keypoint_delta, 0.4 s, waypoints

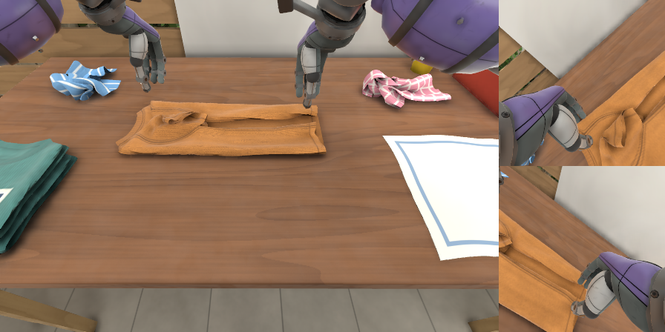R 108 251 402, 0 98 -18, 0 18 98, 35, tips 15 22 124, 21 72 126, 4 72 125, -13 72 122. L -203 251 458, -3 98 -17, -17 -18 -97, 34, tips 15 -22 124, 21 -72 126, 4 -71 125, -12 -72 121. Base. Head 0 49. Camera 349, 0 75 66, 100 0 0

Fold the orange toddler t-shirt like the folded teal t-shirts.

R498500493500500494500502503t500500500i500500500m500500500r500500500 L499501492500498495501500504t500500500i501499500m500500500r500500500 B506499500
